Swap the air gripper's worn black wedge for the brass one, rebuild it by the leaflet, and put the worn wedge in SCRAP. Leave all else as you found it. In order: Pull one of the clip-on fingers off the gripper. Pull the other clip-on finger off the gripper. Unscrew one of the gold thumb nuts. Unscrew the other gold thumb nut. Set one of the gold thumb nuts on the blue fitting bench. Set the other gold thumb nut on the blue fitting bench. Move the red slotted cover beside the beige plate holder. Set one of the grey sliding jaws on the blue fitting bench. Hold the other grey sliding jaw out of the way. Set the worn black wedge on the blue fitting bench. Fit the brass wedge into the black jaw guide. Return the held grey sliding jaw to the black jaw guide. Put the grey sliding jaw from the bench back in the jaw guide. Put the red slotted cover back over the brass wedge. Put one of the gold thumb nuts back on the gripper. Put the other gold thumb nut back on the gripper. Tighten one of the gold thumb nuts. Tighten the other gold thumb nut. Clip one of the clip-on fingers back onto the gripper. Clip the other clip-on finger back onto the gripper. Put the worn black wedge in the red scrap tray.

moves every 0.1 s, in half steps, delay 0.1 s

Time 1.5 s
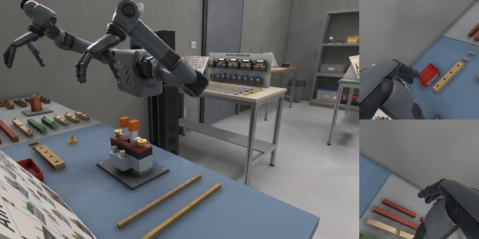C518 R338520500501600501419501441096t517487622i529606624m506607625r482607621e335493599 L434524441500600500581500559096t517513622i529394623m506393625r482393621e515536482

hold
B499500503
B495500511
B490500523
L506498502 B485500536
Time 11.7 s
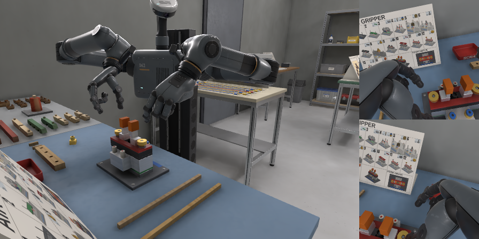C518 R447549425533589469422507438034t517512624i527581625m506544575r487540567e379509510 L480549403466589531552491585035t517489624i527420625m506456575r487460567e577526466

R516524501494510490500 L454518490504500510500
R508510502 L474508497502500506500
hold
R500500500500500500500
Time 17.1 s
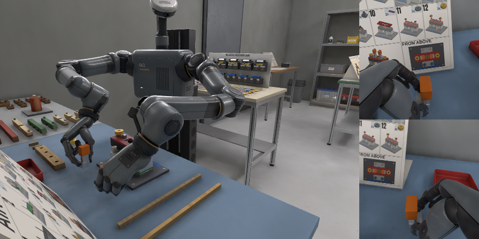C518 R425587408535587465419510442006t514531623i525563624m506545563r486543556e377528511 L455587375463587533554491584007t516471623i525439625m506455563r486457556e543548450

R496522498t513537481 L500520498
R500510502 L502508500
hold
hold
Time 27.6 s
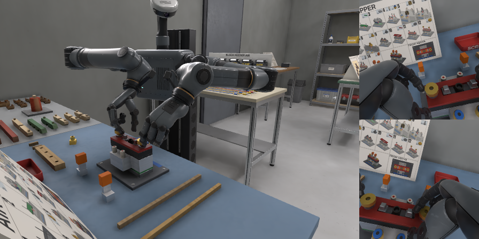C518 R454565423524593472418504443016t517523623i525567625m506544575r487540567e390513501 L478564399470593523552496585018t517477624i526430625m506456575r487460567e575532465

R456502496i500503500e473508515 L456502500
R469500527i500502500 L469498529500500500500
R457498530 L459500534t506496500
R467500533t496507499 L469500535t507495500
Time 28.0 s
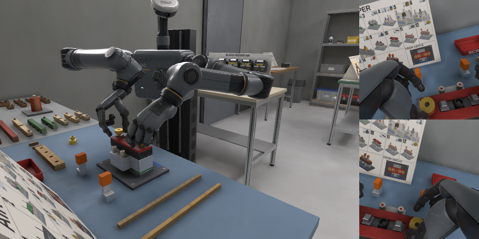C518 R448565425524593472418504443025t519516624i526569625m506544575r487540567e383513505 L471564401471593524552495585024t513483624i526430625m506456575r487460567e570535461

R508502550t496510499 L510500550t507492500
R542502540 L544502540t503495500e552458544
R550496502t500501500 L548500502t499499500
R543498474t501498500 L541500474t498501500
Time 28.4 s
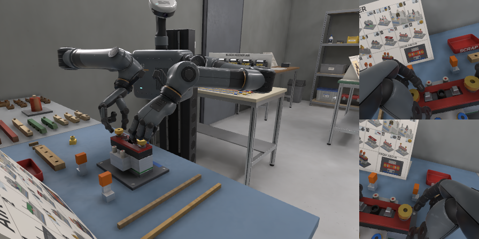C518 R451565431523593471417504445017t515525623i526572625m506544575r487540567e384513505 L474564408470593523553496585019t519476624i526425625m506456575r487460567e577530467

R545500470i500498500 L545502468
R531500465500496500500i499494499 L531502463i499509499
R492498450500496500500i499492499 L492500448500498500500i499510499
R456496462 L456498462i500504500
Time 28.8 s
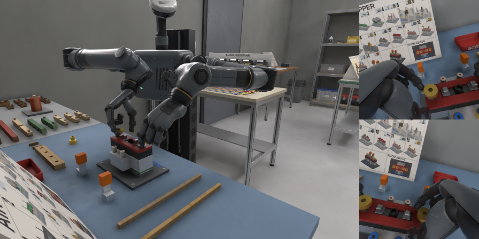C518 R455565422524593472418504443018t516523623i526570625m506544575r487540567e391513501 L479564398470593523552495585017t517477624i526431625m506456575r487460567e575531465

R450500500i500499500 L450500502i500499500
R455500528i500501500 L455498528
R453498532500502502500t498503500 L453496532
R469500535t497507499 L467500537500502502500t506496500
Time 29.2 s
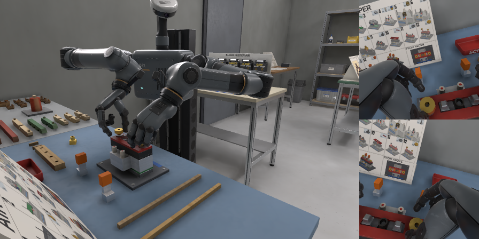C518 R447565425524593472418504443025t518515624i526569625m506544575r487540567e383513505 L471564401471593523552495585024t512484624i526430625m506456575r487460567e571534462

R508502550t498510499 L510502550t507492500
R542502538t500506499 L544502538t503496500
R550498502t500501500 L546498502t500499500
R543498474t501499500 L541498474
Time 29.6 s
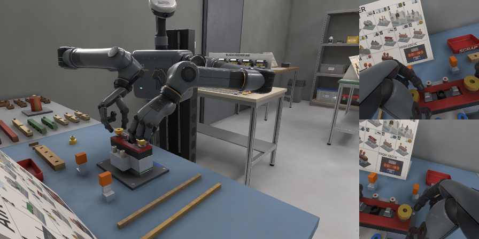C518 R451565431523593472417504444017t516524623i526572625m506544575r487540567e385512505 L474564408470592524553496584019t518477624i526426625m506456575r487460567e577530467

R545502470500498498500 L547502468500498498500e517478517
R531502465e529510481 L533502463i499508499e504488502
R492498452i499492500e506516496 L492500448500498500500i499509499
R458498462i500496500 L456498462
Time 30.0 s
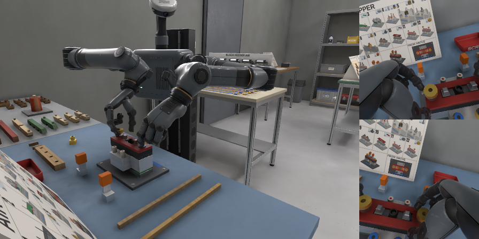C518 R455565422524593472418504443017t517523623i526570625m506544575r487540567e390514501 L479564398470593523552495585017t517477624i526430625m506456575r487460567e575531465

R452500500i500499500 L450500502i500500501
R457502528i500501500 L457500528i500498500
R453498532t497502500 L453498532
R469498535t496506499 L467500537t506496500
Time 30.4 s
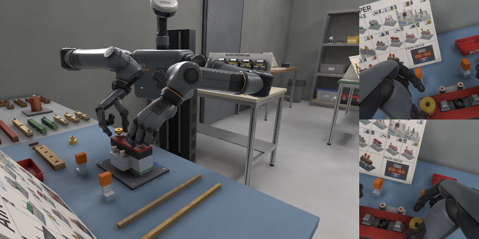C518 R448565425524593472418504443024t519516624i526569625m506544575r487540567e383513505 L471564401471593523552495585024t512483624i526430625m506456575r487460567e571534462

R508502550500502500500t497509499 L508500552500500500500t506493500
R540502538 L542502540
R548498502t500501500 L546500502t500499500
R545498474t501499500 L543498474
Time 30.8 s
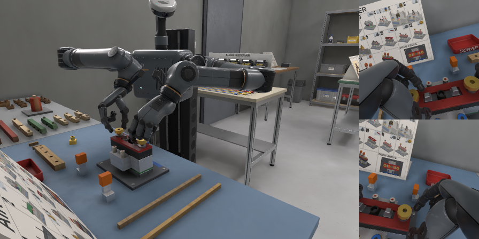C518 R450565431524593471417504444017t516524623i526572625m506544575r487540567e384512505 L474564408470593523553496585019t518477624i526426625m506456575r487460567e577529467

R547500470 L547502468t499501500i500504500
R531502465500496500500 L531502463i499508499
R490498450500496500500i499492499 L490500448i499510499
R458496462 L456496462i500505499
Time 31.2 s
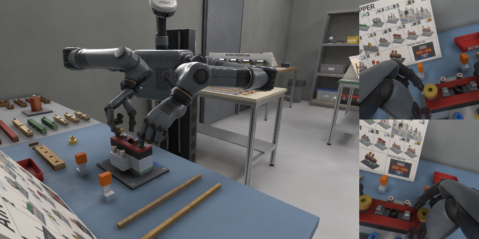C518 R455564422524593472418504443018t517523623i526570625m506544575r487540567e390513501 L479564398470593523552495585018t517478624i526430625m506456575r487460567e575531465

R452502502i500499500 L450500502i500501500
R457502530i500501500 L457500528i500498500
R453498532 L453498532t503498500
R469498533500502500500t496507500i500501500 L469500535t506495500
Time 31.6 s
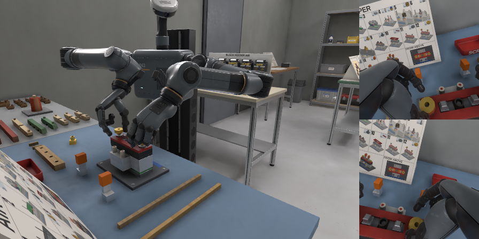C518 R447564425524593472418504442024t518516624i526569625m506544575r487540567e383512505 L471564401471593523552495585024t513484624i526430625m506456575r487460567e571534462

R508502548t497509499e494500504 L512502550t506492499
R542502538t499506500e514506489 L542502540500500500500t503495499
R550498502500500502500t501501500 L546498502t500499500
R543498474t501499500 L541498474
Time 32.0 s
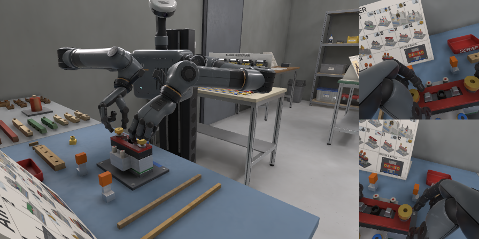C518 R451564431524593471417504444017t516524624i526572625m506544575r487540567e384513505 L474564408470593523553496585019t518476623i526426625m506456575r487460567e577530467

R545502470 L547502468
R529502467i499494499 L529504465t499501500i499508499
R488498454500496500500i499492499 L486500453500498500500i499509499
R454496462i500497499 L455496464i500503500
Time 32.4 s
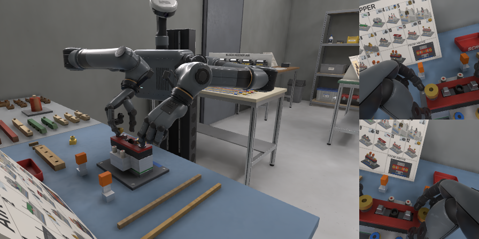C518 R455564422524593472418504443017t516523623i526570625m506544575r487540567e390513501 L479564399470593523552496585018t517477623i526430625m506456575r487460567e575531465

R450502500500500498500 L448500500i500500501
R459500528i500501500 L459500526i500498500
R455498530498502502500 L455500532t504497500i500499500
R463500524t498507500 L463500528500500500500t505493500
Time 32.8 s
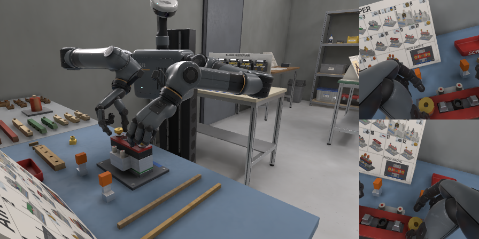C518 R447564425524593472418504443023t516517624i526569624m506544575r487540567e383513505 L470564401470593523552495585024t515484624i526430625m506456575r487460567e570535462

R491504524t500508499 L493502526t504491500
R523504517 L525504517t501497500e531474523
R544498496t501500500 L542498496t499500500e525478519
R535496485 L535496485e514486511
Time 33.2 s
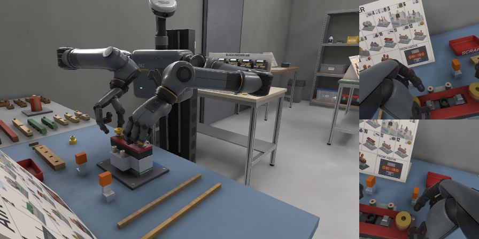C518 R448564427524593471417504444016t516524623i526570625m506544575r487540567e384513505 L472564404471593523552495585017t518476624i526430625m506456575r487460567e574531464

R516500487 L516502487e506498506
Rt500499500 Le502500502
R496498500 L496498500
hold
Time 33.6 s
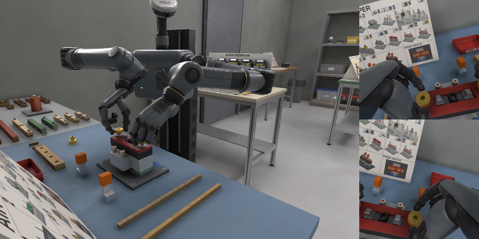C518 R450565426524593472417504444018t517523624i526570625m506544575r487540567e386513504 L474564402471593524552495585018t517477624i526430625m506456575r487460567e575531465

hold
hold
R498500500502502498500t500503500i500499500 L502498498500498500500t500497500i500503500
R498498502502504498500t500505500i500496500 L504496498500496500500t500495500i499505500
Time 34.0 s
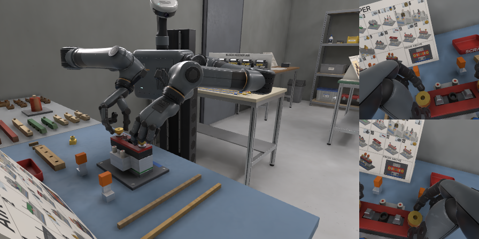C518 R450564426524593472417505444017t517523624i526570625m506544575r487540567e386513504 L474564402471593523552495585017t517477624i526430625m506456575r487460567e575531465

Rt500505500
Rt500505500i500496500 Lt500495500i499505500
Rt500500499i500501500 Lt500499500i500501500
Rt501506498i500494498m500500499r500500499 Lt501495499i500507498m500500499r500500499
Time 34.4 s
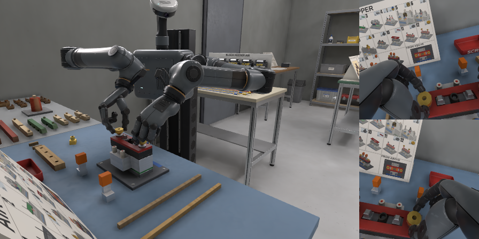C518 R450564426524593472417505445012t517527624i525567625m506544575r487540567e386513504 L474563402470593523551495586011t517473624i525434625m506456575r487460567e575530465

Rt501512497i499488497m500500497r500500497 Lt501489497i499512496m500500497r500500497
Rt502516496i499484495 Lt502483495i499517494
R500498500m500500497r500500497 L500498500m500500497r500500497
R500494500t503516496i499485495m500500497r500500497 L500494500i499517494m500500497r500500497
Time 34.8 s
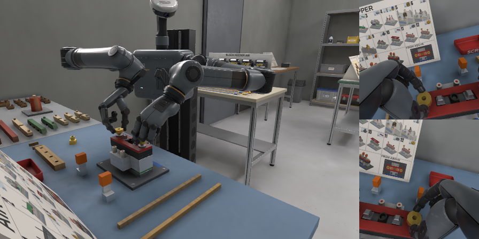C518 R450564426524593472417505445010t516528623i525565624m506544572r487540564e386513504 L474563402470593523551495586009t516471623i525435625m506456572r487460564e575530465

R500492500m500500497r500500497 L500492500m500500497r500500497
R500492500m500500497r500500497 L500492500m500500497r500500497
Rm500500497r500500497 Lm500500497r500500497
hold
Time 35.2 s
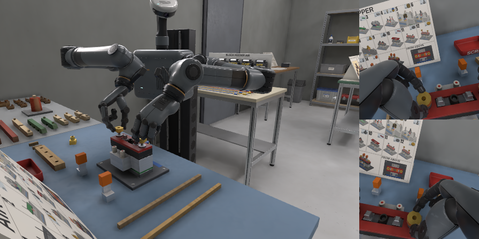C518 R450563426524593472417505445009t516529623i525565624m506544568r487541560e386512504 L474562402470593523551495586009t515471623i525436625m506456568r487460560e575530465

Rm500500497r500501497 Lm500500497r500499497
hold
R500496502 L500496500t505484495m500500497
R498488502m500501498r500501499 L500486502m500499498r500499499
